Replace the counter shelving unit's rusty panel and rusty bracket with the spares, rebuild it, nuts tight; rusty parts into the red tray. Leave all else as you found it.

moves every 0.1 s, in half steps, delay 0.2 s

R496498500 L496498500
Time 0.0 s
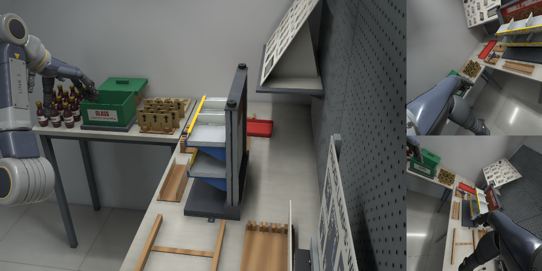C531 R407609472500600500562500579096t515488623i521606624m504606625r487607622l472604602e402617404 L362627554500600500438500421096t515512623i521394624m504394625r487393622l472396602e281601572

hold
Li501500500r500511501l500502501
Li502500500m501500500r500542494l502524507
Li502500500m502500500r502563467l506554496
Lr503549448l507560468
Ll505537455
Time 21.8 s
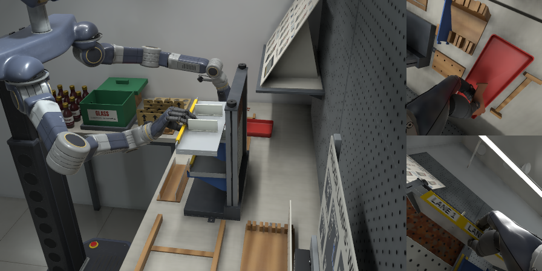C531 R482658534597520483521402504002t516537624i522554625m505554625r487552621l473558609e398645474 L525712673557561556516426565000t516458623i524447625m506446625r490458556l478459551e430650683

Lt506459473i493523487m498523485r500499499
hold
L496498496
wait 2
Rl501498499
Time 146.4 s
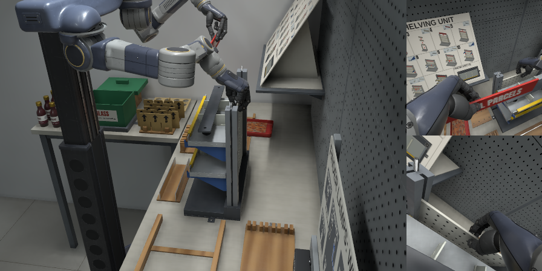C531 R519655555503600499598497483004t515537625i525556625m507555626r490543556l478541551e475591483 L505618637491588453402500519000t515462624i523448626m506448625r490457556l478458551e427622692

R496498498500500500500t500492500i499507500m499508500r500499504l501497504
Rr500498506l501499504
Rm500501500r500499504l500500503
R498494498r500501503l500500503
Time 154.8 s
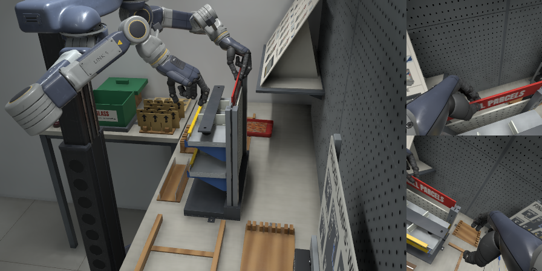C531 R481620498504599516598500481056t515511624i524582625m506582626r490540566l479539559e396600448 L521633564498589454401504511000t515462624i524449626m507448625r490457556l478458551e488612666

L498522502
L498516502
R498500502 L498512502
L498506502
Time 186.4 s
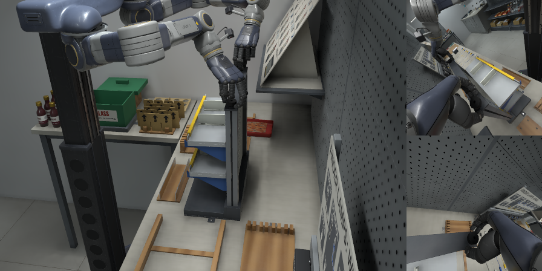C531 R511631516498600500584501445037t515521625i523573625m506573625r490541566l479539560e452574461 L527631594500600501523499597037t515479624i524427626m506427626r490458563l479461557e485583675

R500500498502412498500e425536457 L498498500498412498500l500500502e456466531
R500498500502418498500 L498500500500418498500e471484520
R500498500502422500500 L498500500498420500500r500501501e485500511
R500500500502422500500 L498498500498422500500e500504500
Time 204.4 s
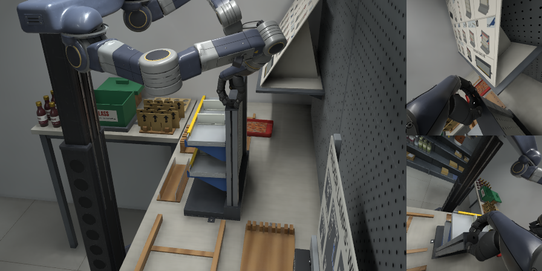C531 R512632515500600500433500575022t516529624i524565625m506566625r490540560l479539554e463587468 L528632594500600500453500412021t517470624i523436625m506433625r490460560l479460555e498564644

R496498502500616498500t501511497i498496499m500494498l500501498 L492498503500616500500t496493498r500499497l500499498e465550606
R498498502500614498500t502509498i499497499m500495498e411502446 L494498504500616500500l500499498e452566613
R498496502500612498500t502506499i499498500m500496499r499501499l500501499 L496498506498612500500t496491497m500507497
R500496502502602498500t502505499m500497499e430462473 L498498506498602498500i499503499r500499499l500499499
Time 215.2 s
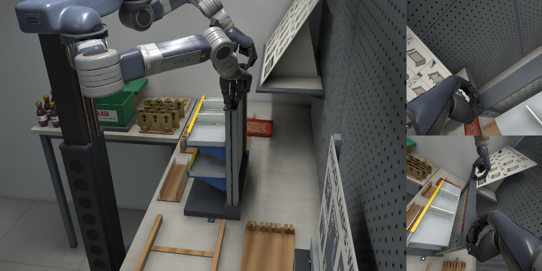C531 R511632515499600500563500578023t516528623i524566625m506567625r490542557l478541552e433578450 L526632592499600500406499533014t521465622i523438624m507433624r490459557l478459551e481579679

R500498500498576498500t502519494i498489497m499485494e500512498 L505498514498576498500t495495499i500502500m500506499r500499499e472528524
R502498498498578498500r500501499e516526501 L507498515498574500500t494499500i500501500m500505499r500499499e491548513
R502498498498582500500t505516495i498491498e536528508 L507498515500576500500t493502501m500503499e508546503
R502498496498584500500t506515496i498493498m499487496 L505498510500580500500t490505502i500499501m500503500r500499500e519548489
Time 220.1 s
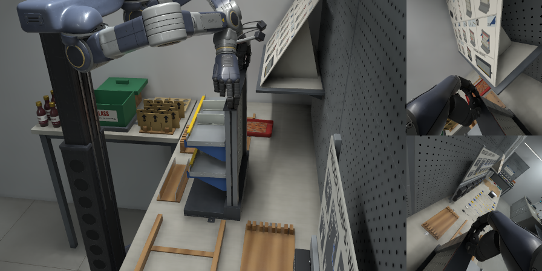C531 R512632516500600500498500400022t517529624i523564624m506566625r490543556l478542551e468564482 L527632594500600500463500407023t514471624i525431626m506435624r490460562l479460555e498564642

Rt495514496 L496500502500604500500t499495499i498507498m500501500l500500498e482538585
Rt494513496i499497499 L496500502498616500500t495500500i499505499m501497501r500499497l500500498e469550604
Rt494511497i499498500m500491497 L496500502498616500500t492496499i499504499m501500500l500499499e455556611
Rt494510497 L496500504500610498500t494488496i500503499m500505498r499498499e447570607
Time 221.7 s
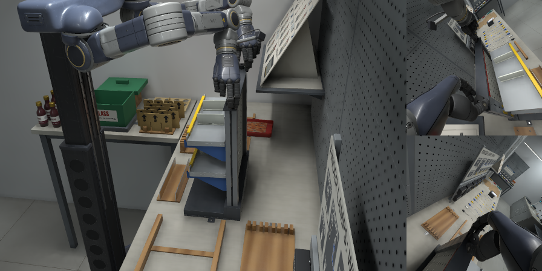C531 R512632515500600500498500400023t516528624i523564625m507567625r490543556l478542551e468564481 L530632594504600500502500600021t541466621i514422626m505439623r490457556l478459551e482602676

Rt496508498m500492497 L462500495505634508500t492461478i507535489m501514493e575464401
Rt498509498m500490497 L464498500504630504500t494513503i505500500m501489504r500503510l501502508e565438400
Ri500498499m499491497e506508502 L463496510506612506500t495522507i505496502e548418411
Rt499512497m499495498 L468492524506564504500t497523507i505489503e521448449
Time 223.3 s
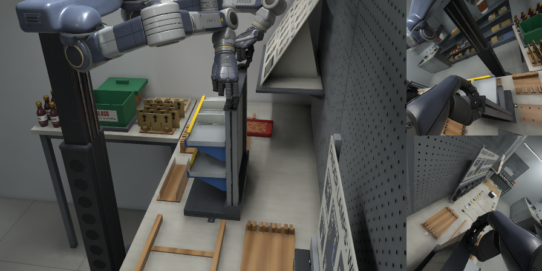C531 R511631516500600500499500400021t513529624i523565625m506564624r490543556l478542551e468565481 L527632594500600500594500534023t517472625i524434625m506434626r490460566l479461559e500587652

Lt497497499i500501500
Rt503508498i499495498m500496498 Lt496504499i500494500m500495499
Rt500501500i500499500m500499500 Lt496507499i500491500m500492499
Rt500499500i500501500m500501500 Lt496508500i500493500
Rt500497500i500502500m500502500 Lt500505500i500498500m500497500
Rt500497500i500503500m500504500 Lt502502500
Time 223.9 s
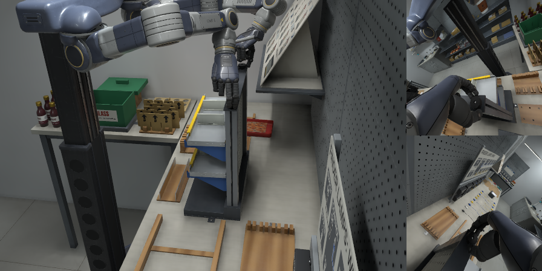C531 R511631516500600500499500400023t512528624i524566625m506565625r490543556l478542551e468565481 L527632594500600500594500534037t513478624i524426625m506427625r490460566l479461559e500587652

Rt501494500i500506500m500506500r500499501l500499501 Lt502500500
Rt502495500r500500503l501497503
Rm500504500r500499504l500499504
Rm500502501r500498507l501498504 L496498500
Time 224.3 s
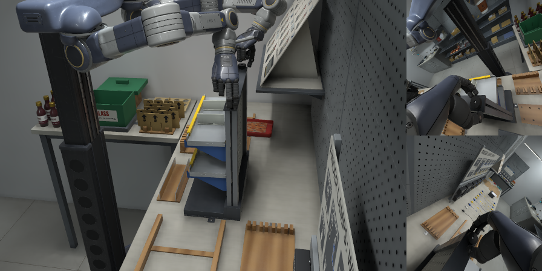C531 R511631516500600500499500400034t513522624i524572625m506571624r490542557l478541552e468565481 L527632594500600500594500534038t514480624i524427625m506426625r490460566l479461559e500587652

Rl501499505
R496496500500498500500t501497501i500502501m500502501r500499505 L496496500500498500500t501502500i500498500m500498500
R496494500500492500500m500502500r500500502l500500503 L496494500500492500500e500490500
R498490500500484500500r500500502 L498492500500484500500e495482508
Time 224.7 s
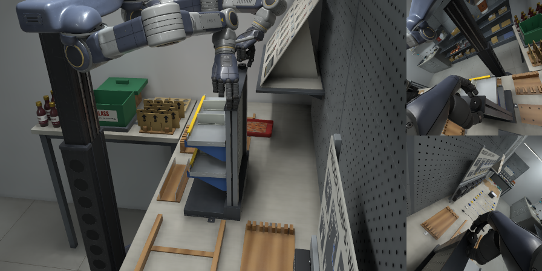C531 R511631516500600500499500400038t514520624i524574625m506574625r490540564l479539558e468564481 L527632594500600500594500534039t515480624i524426625m506426625r490460566l479461559e499587652

R498486500500474500500r500500501 L498488500500476500500e491480515
R496482500500468500500e485496481 L496484502500470500500
R496482500500464500500e486514473 L496482502500468500500
R498482500500462500500e486520471 L496482500500466500500
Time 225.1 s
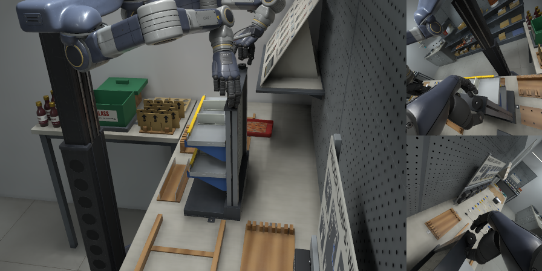C531 R511628516499600500517500401042t515518625i524575626m506575625r490540566l478539559e466563479 L527629594500600500587500550042t515482624i524425625m506424625r490460566l479461559e497583656

R498480500500464500500e486520471 L496482498500466500500
R486480497500464500500t500495500i500506500m500506500e478518466 L492480503500466498500t500507500i500493500m500493500
R462478493500464498500t500486500i500514500m500514500e467524454 L477478513500464498500t500514500i500486500m500486500
R438474492500462498500e460538445 L454476523498464500500
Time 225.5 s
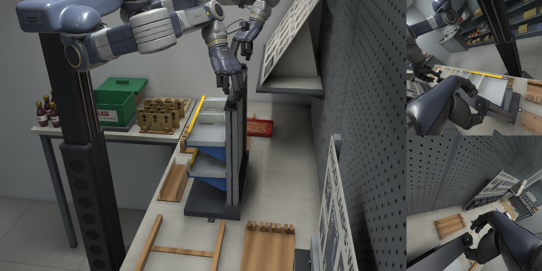C531 R511624515499600500544500410044t515517625i524576626m506577625r490540566l478539559e462567472 L526625595500600501571500570045t515483624i524423625m506423625r490460566l479461559e493581663

R421472489500462500500e454544445 L429470535498466500500
R413472486500464500500e449546449 L417468545500468500500e427506577
R415474486500466500500e445534454 L419470545500470500500e425516567
R427478489500470502500e450530463 L431476540500474500500e428504555
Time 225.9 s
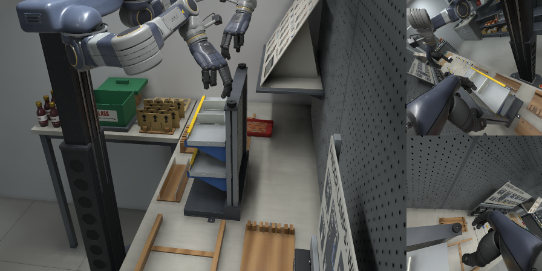C531 R495618513501600500568499427069t515504625i524589626m506589625r490540566l478539559e451575460 L513619602500600500550499587069t515495624i524411625m506411625r490460566l479461559e479579680

R444484492500478502500 L448482529500480502500e441494538
R466490494500486502500 L469488518500488502500e462494522
R486496495 L487496507
R496500500502498502500
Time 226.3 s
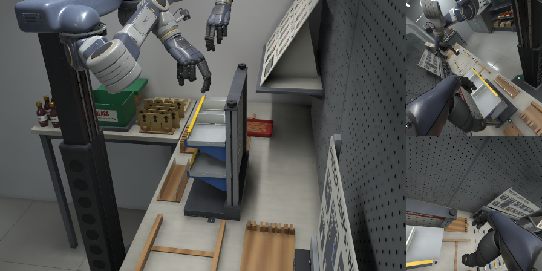C531 R483615511501600499580499440070t515504625i524589626m506589625r490540566l478539559e442580454 L502615609501600500536500593070t515495624i524411625m506411625r490460566l479461559e466579689

hold
R498498500500500500500
L494498500
hold
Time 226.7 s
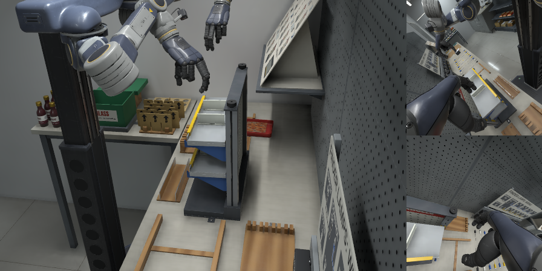C531 R483615511500600500581500441070t515504625i524589626m506589625r490540566l478539559e441580453 L502615609500600500536500593070t515495624i524411625m506411625r490460566l479461559e466579689

hold
hold
hold
hold
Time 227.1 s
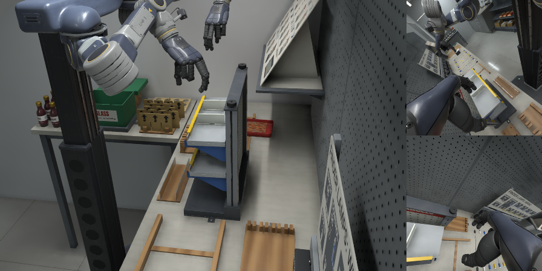C531 R482614511500600500581500441070t515504625i524589626m506589625r490540566l478539559e441580454 L501615609500600500536500593070t515495624i524411625m506411625r490460566l479461559e466579689

hold
hold
hold
hold
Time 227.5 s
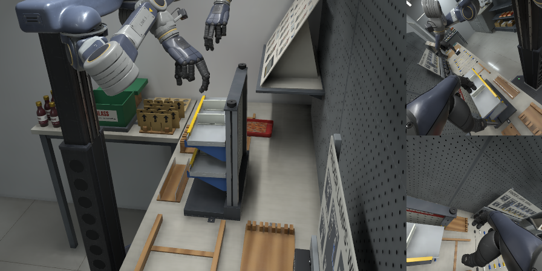C531 R483615511500600500581500441070t515504625i524589626m506589625r490540566l478539559e441580454 L502615609500600500536500593070t515495624i524411625m506411625r490460566l479461559e466579689

hold
hold
hold
hold
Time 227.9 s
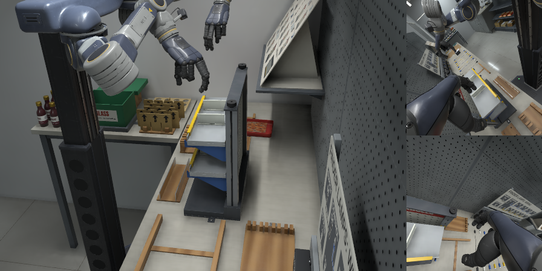C531 R483614511500600500581500441070t515504625i524589626m506589625r490540566l478539559e441580454 L502615609500600500536500593070t515495624i524411625m506411625r490460566l479461559e466579689

hold
hold
hold
hold
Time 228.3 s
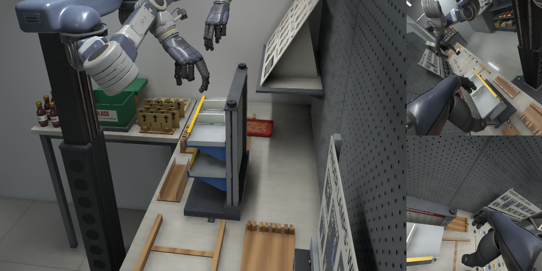C531 R483614511500600500581500441070t515504625i524589626m506589625r490540566l478539559e441580454 L502615609500600500536500593070t515495624i524411625m506411625r490460566l479461559e466579689

done
